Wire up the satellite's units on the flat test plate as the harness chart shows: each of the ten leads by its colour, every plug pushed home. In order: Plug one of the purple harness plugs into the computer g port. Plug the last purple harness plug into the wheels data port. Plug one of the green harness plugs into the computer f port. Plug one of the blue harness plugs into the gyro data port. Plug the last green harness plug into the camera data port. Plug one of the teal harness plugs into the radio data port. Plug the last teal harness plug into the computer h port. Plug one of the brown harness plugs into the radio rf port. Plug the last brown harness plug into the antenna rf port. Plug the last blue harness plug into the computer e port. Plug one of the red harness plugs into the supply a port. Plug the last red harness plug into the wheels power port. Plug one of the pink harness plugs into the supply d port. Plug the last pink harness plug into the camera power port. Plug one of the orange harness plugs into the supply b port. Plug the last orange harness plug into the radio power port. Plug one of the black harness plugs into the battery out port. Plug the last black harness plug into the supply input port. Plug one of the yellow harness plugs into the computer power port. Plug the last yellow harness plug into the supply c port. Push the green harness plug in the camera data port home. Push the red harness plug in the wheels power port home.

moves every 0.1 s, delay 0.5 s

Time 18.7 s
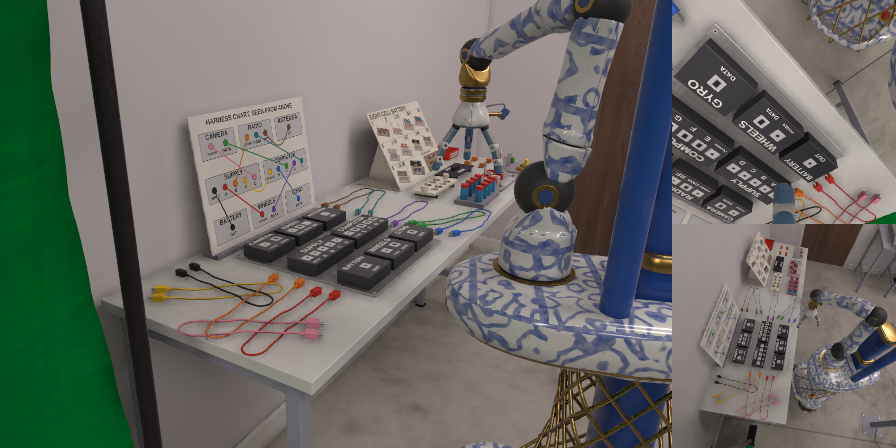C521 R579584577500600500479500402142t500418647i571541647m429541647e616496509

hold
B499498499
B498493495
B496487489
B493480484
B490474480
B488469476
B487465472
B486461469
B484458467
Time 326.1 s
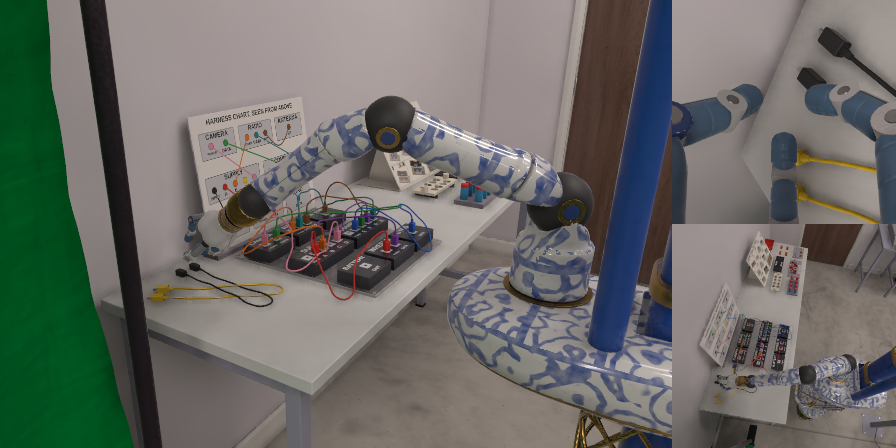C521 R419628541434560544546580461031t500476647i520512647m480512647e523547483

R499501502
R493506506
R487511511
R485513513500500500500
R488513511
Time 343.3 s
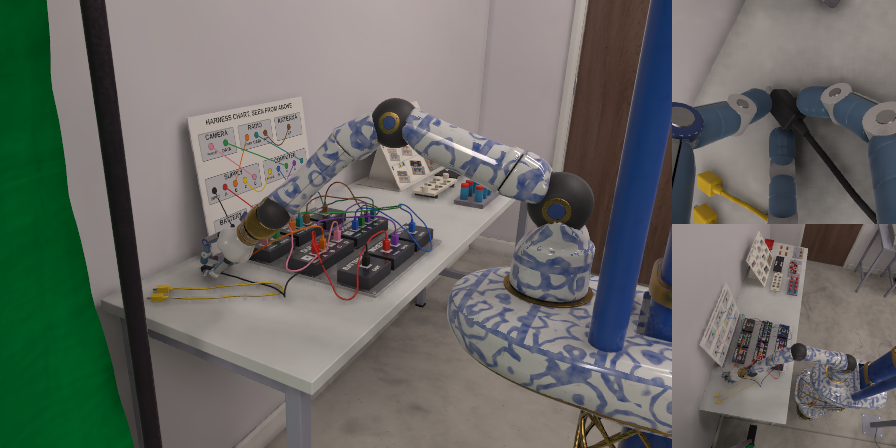C521 R425643551433567532561574472019t500483647i516508646m484508646e529549518

Rt500509496i487495494m513495494
R500498500
R500495500
R500491500
R500487500
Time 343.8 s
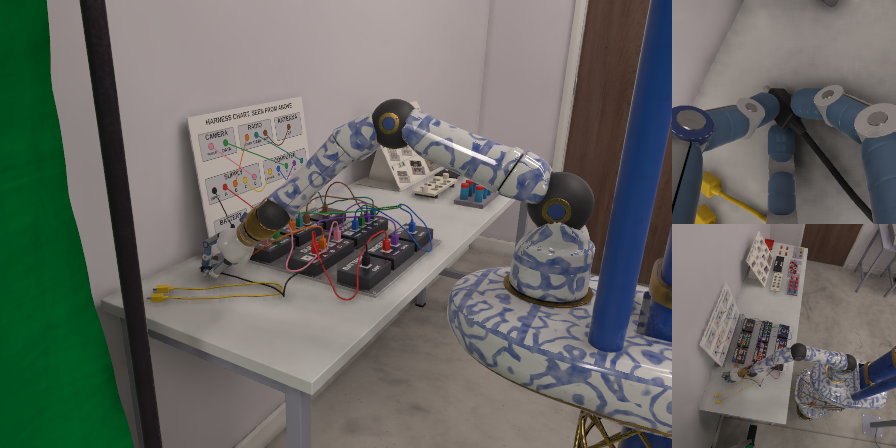C521 R425643551433567532561574472012t500488646i514506646m486506646e529550519

R500485500
R500485500
R500490500
hold
hold
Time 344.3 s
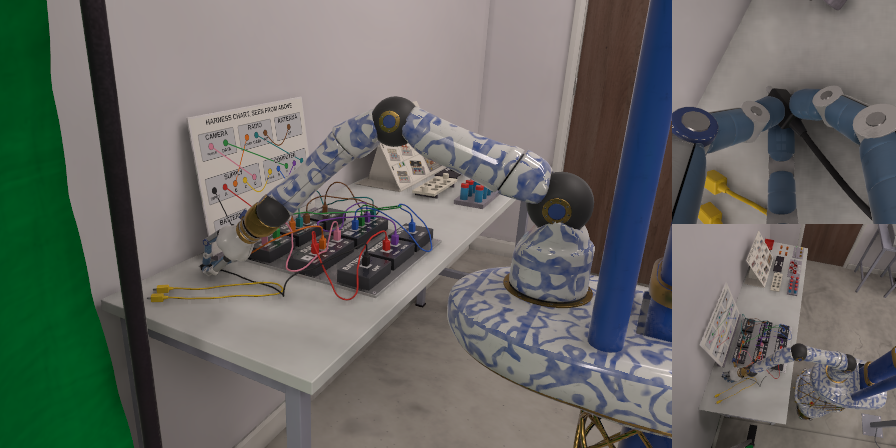C521 R425641551433567532561574472008t500492645i513505646m487505646e529549518

Rt500507497i486494493m514494493
R500499499t500512493i479490487m521490487
Rt500513492i478490486m522490486
R501498500
Rt500511493i478490486
hold
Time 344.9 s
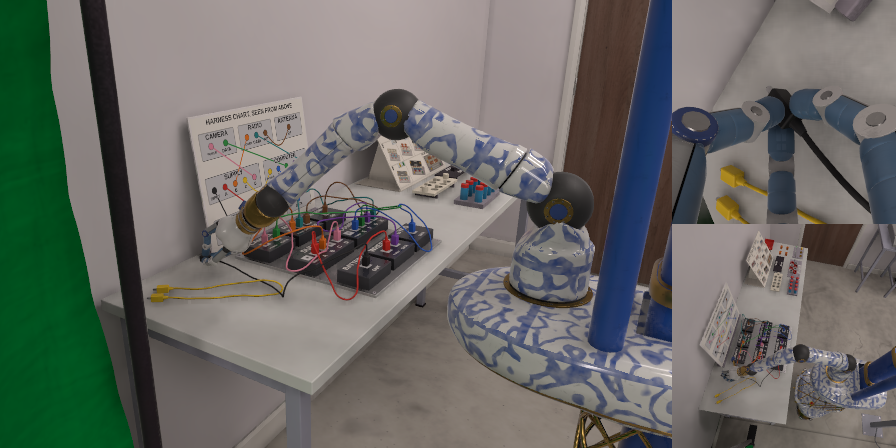C521 R425636552433567532561574472008t500492645i513505646m487505646e529545514

R500499500t500510494m522490486
hold
hold
hold
R501489500497502501500
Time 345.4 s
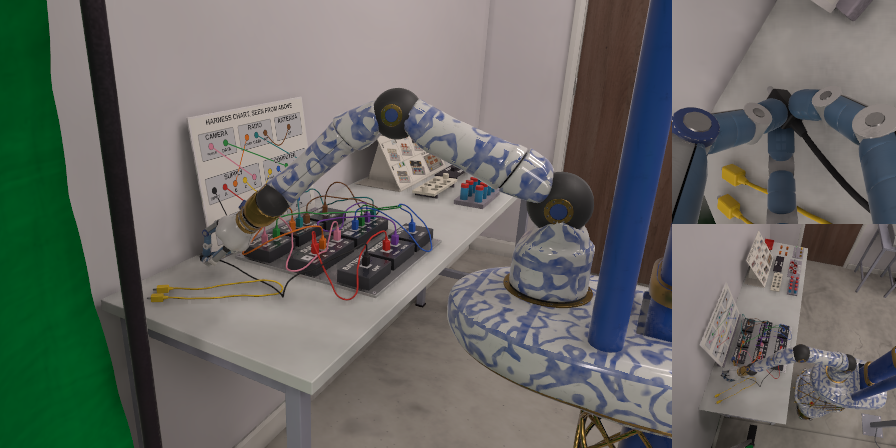C521 R425635551433567532561574472006t500494644i513505646m487505646e529544514

R501478500493505502500e507487499
R503472500489508503500e516485518
R506471502485510503500e522485529
R510470502481513504500e524485528
R513470500479514504500
R515472500479515504500
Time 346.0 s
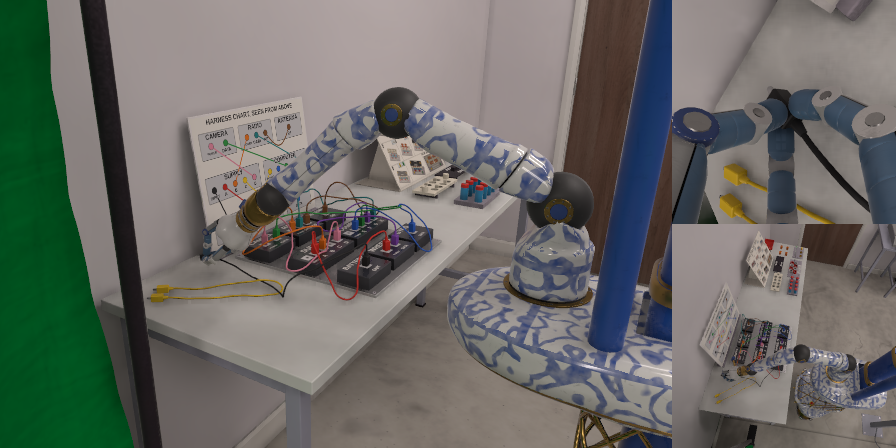C521 R425633552433567531560574470006t500494644i513505646m487505646e529543512

R517476501479516504500
R519481500479516504500
R521485501479516503500
R523488502479516502500
R523490501479516502500
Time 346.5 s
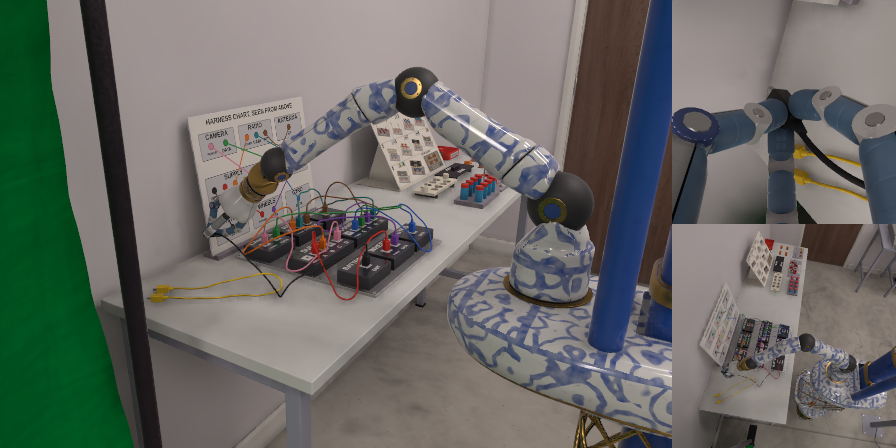C521 R428618552434571526546565439006t500494644i513505646m487505646e540534523

R523492501479517502500t500509495i477491486m523491486
R524495501479517502500
R524497501479517501500
R524497502479517500500
R524499502479517500500
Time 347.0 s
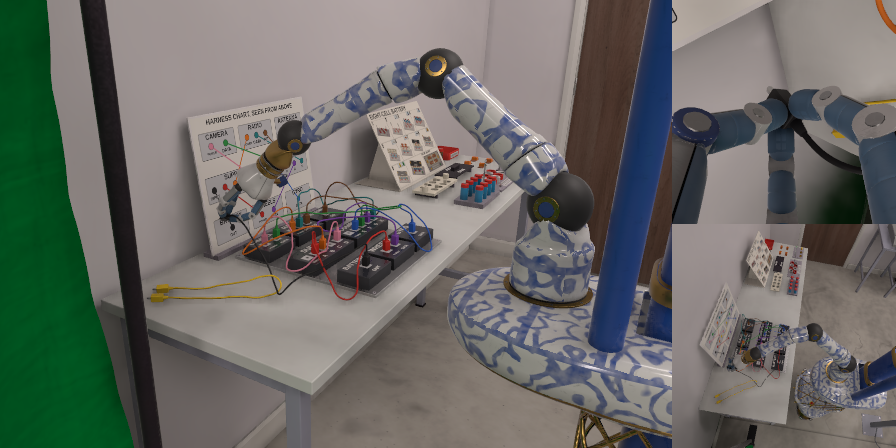C521 R439608552436575517519537409006t500494644i513505646m487505646e552526529

R525501502479517500500
R525501502480518499500
R525501501480517498500
R525503501480517498500
R525504502480518498500
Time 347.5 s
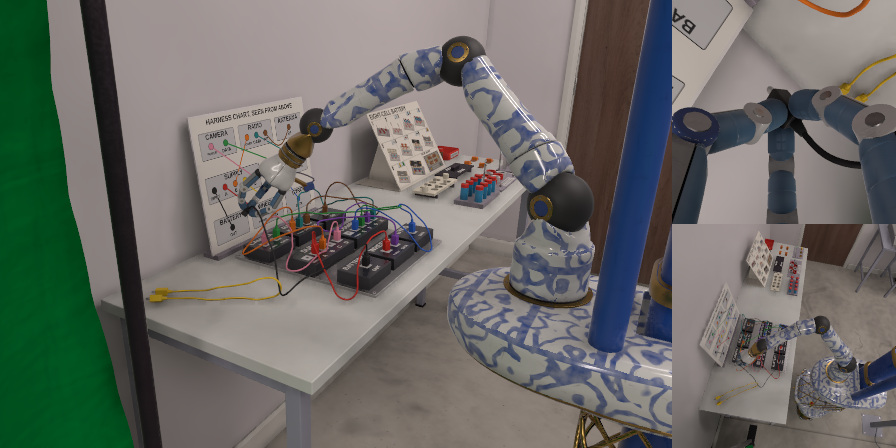C521 R452605552438578508487500401006t500493644i513505646m488505646e563521533

R526506501480518497500
R527508501480518497500
R527511502481517497500
R526515502481517496500
R523520501482517496500
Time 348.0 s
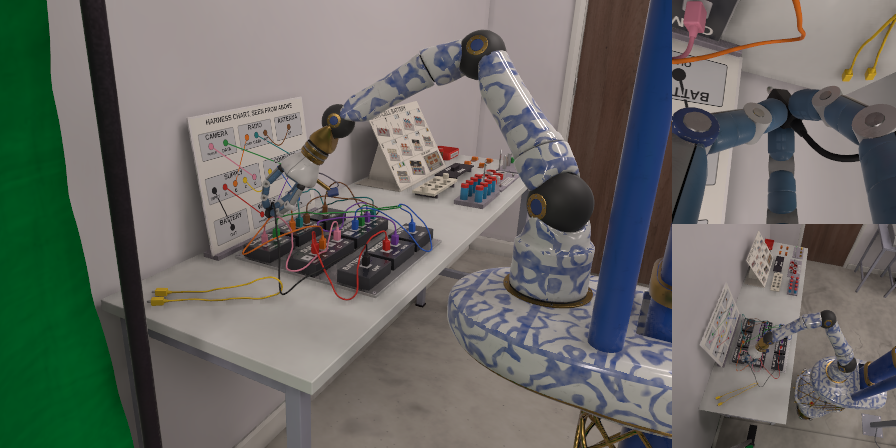C521 R465605553440580499456466417006t500493644i513505646m488505646e573518537

R519524501484515496500
R512526501487512496500i476491485m524491485
R506526500490509497500
R502522500494505498500t500511493i478490486m522490486
R501518500
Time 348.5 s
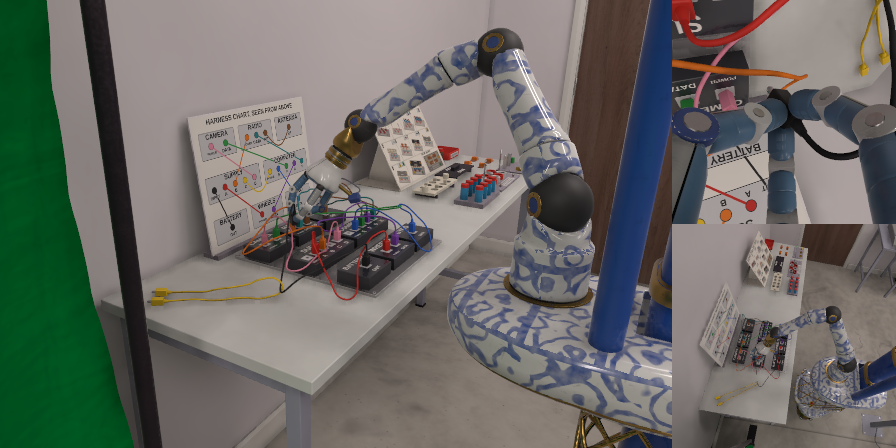C521 R478610553443581491433447448006t500493644i513505646m488505646e582518540

R501511501
hold
R500501500
hold
hold
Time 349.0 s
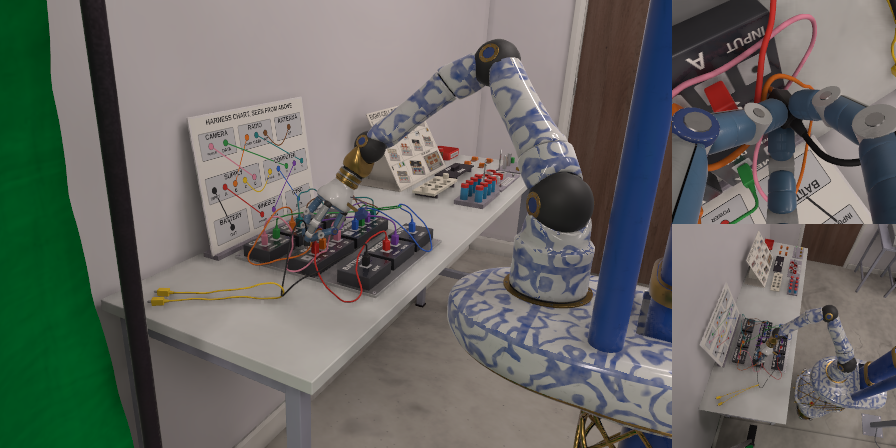C521 R485623553445582484421443480006t500494644i513505646m488505646e583524546

R500500502
R500501503
R500502503
R500503502
R500504501
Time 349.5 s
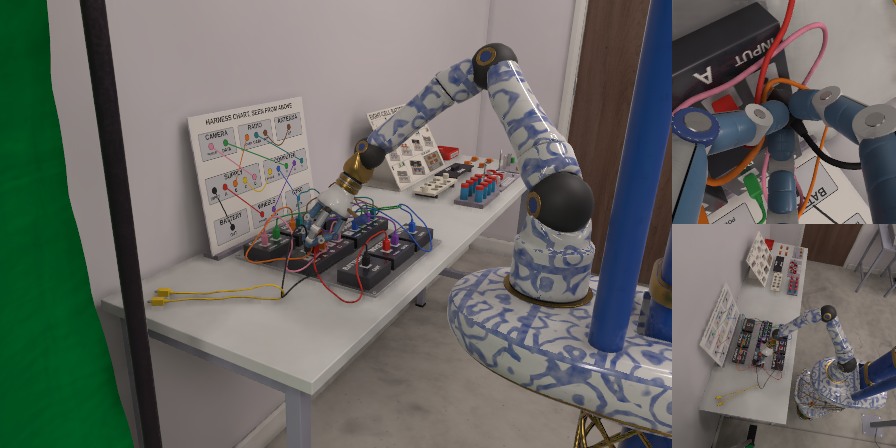C521 R485626553445582484420443481006t500495643i513505646m487505646e582525547

hold
R500502497
R501501494
R502501492
R502500491
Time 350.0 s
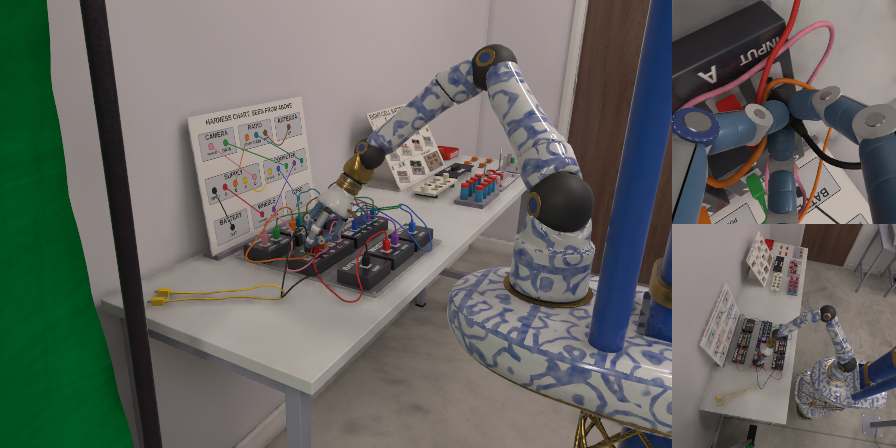C521 R485627554445582483420443481006t500495643i513505646m487505646e582526548

R502500491
R502500491
R502499492
R502499492
R501500495500500501500
